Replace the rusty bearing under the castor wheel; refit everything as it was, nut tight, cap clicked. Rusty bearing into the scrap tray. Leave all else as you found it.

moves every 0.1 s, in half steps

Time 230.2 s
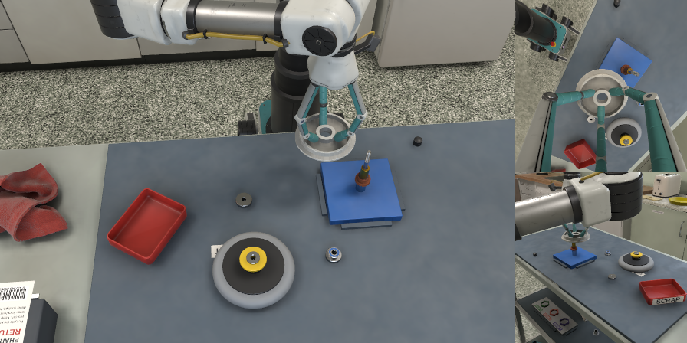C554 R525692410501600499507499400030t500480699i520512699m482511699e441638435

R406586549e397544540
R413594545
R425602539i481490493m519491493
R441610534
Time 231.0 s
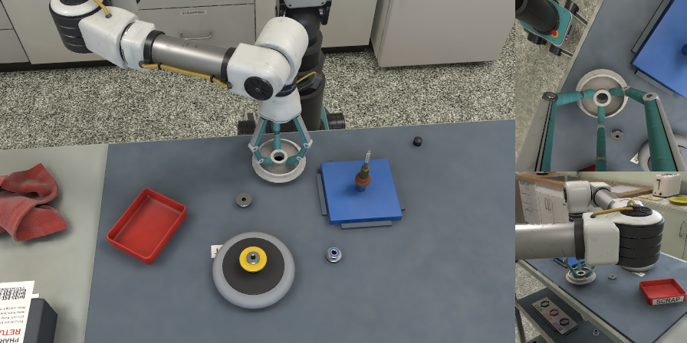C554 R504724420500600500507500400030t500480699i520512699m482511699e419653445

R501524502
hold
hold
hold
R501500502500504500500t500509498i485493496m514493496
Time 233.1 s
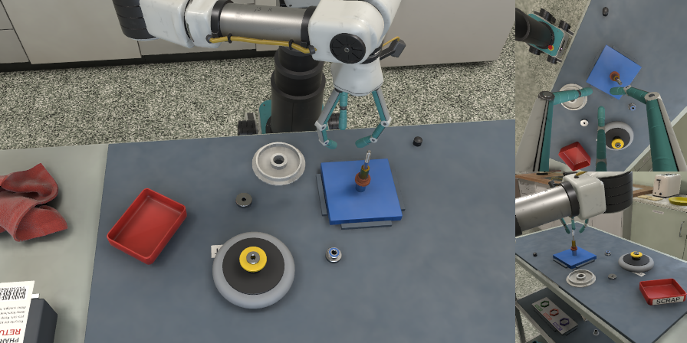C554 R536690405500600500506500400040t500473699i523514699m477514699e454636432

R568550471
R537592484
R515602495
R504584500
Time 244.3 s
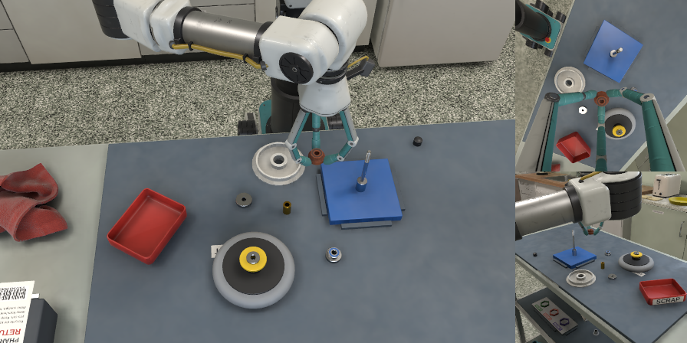C554 R518693395500600500504500400022t500484698i515509698m484510699e442638435

R364532478501504502500t500523491i469485486m532479484
R364534478
R363536476501504502500
R363534476
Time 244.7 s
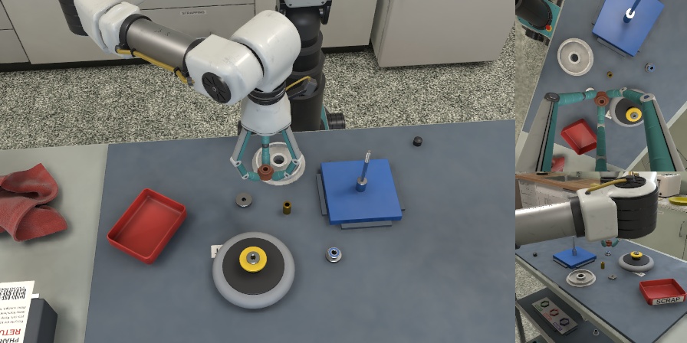C554 R495699391500600501502501400022t500484698i514509698m483510699e426642442

R363532476498504501500
R362532477
R363532476498504501500
R363532476
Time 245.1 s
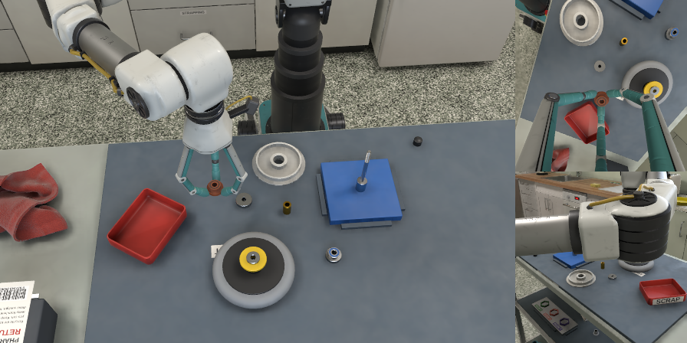C554 R472705387500600500500500400022t500485698i514509698m483510699e413646451

R363534476
R364534478501502502500
R372532480501504502500
R387532482
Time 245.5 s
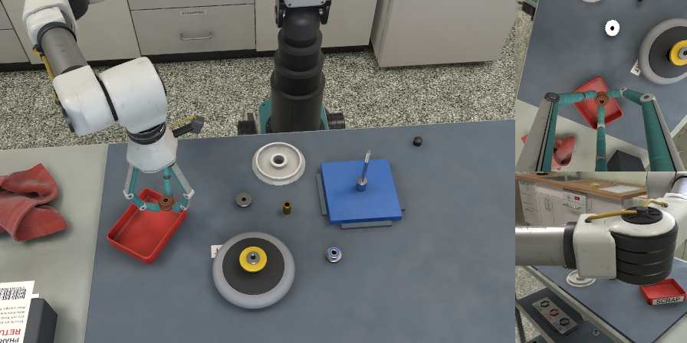C554 R450711383500600501499501400022t500485698i514509698m483510699e405649458

R418528487498504501500t499523492i469485486m533480484e475508526
R446524491
R473514495498502501500
R490508498
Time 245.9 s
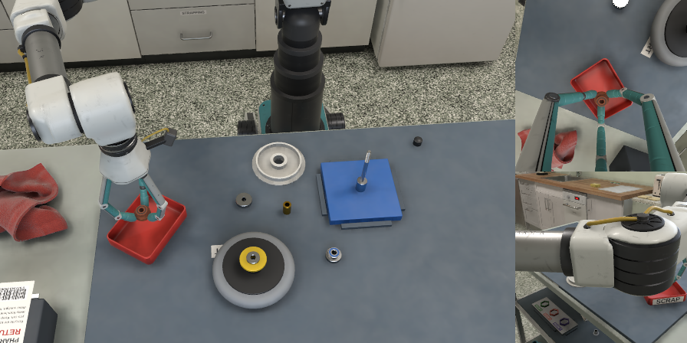C554 R440715381500600500498500400022t500485698i514510698m483510699e401650461

hold
R502500504
hold
Rt499522492m534481483
hold
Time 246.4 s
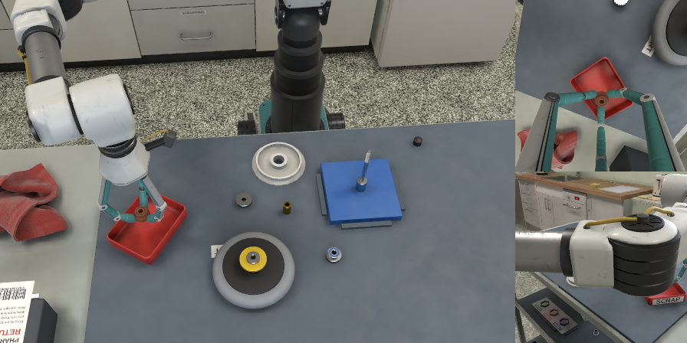C554 R440716381500600500497500400022t500485698i514510698m483510699e401650461

hold
R499510503
R497526504
R494544505
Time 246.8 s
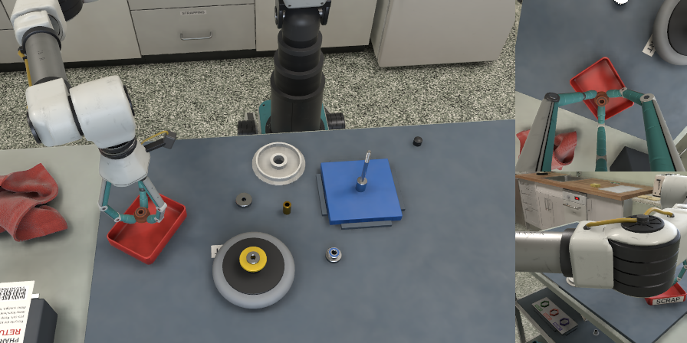C554 R440716381500600500497500400022t500485698i514509698m484510699e401651462

R495552504
R497546504
R500534504
hold
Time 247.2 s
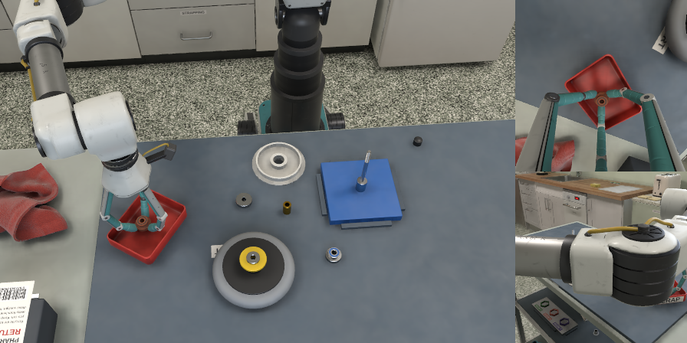C554 R439725381500600500497500400022t500485698i514509698m484510699e400654462

R502506504
hold
hold
R503498501500502500500t499516495i476489490m526485488
R501498502500504500500t500506498i492496497m509495497
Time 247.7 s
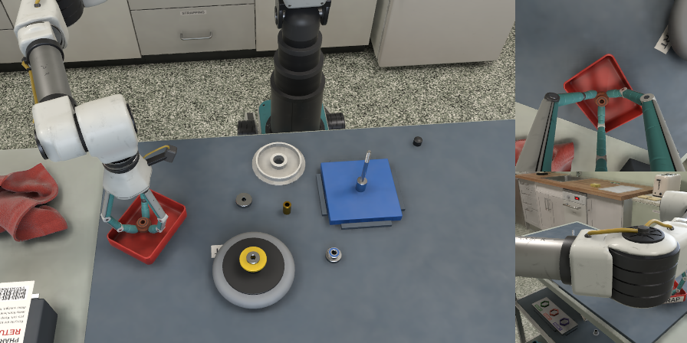C554 R439726382500600500497500400022t500485698i514509698m484510699e400654462

R501496502500502500500t500499500i501500500m499500500
R501492502500498500500t500499500i501501500m499501500
R501480502500496500500t500498500i501501500m499501500
R504462503500494500500t500498500i501501500m499501500
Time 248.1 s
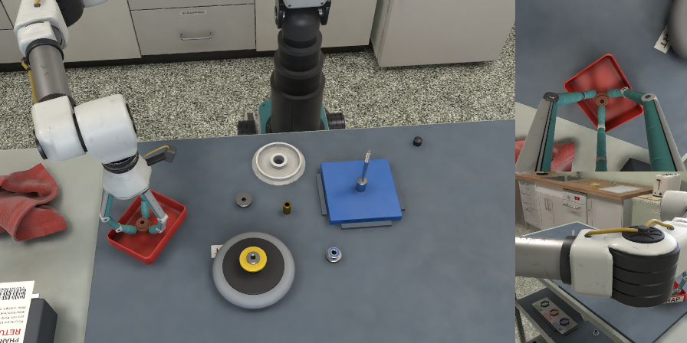C554 R439726382500600500497500400027t500482698i517511699m481512699e400654462

R508436503500494500500t500494500i505502500m496502500
R521418501500492500500t500493500
R555418493500492500500t500494501i505502501
R591432486500490500500
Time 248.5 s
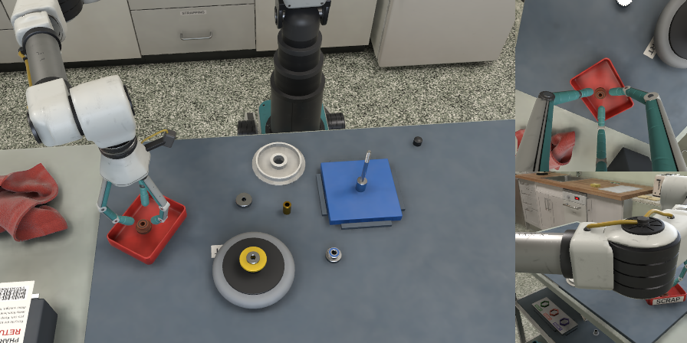C554 R441715381500600500501500400038t500475699i521513699m478514699e402650461

R622456480500490500500e560478441
R636476478500490500500
R642488477500492500500
R643494479500492500500
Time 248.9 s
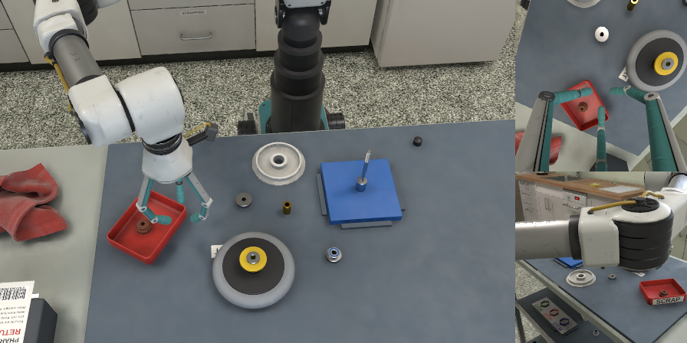C554 R462709377500600500506500400040t500474699i523513700m478514699e412647451

R645496478500492500500
R643496479498490501500
R643496479498490501500
R643498479497490499500
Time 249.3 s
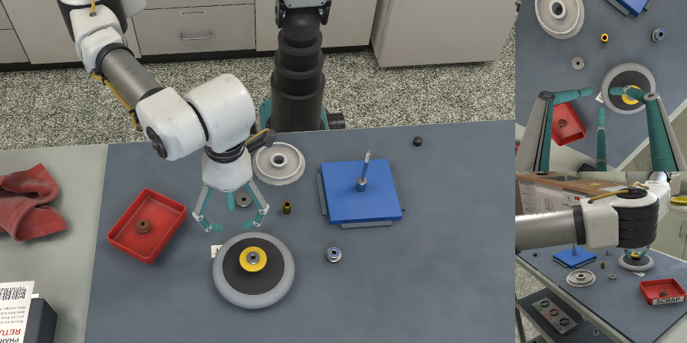C554 R485709373500600500512500401040t500474699i523513700m478514699e428647440

R642500477499492498500
R642502477499492498500
R641508478500492500500
R639518479498490501500
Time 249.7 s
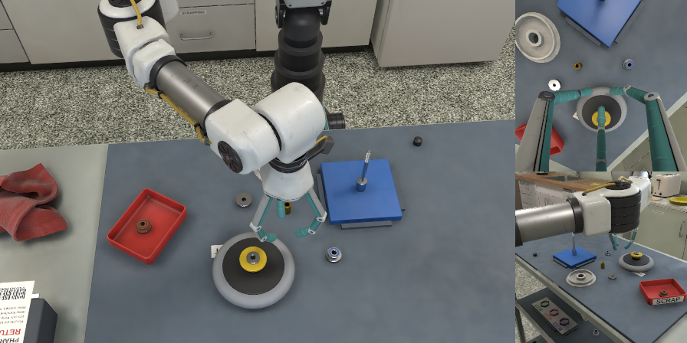C554 R508710369500600501516501401040t500474699i523513700m478514699e447647433

R625532483498490501500
R605544486497490499500
R570546492499490498500
R538540495499492498500
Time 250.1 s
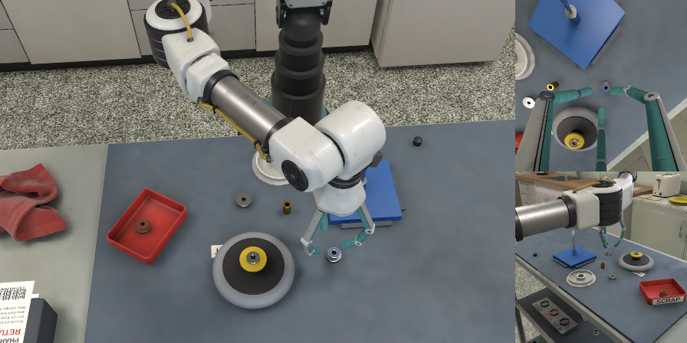C554 R527716366500600500522501402040t500474699i523513700m478514699e463649429

R515526499
R505514502
R504506503498498501500
R501500502
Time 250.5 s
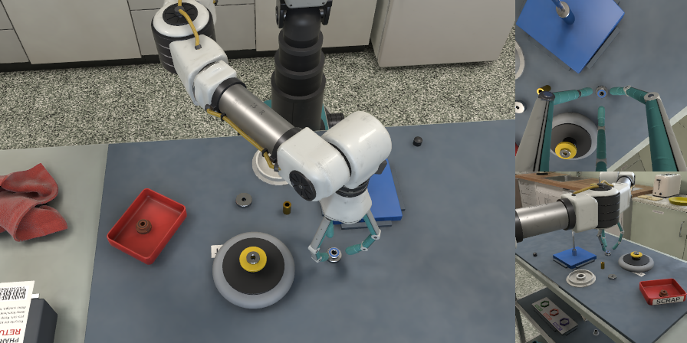C554 R528720365500600500524500403040t500474699i523513700m478514699e465651429

hold
hold
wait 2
R504510503
R505522502
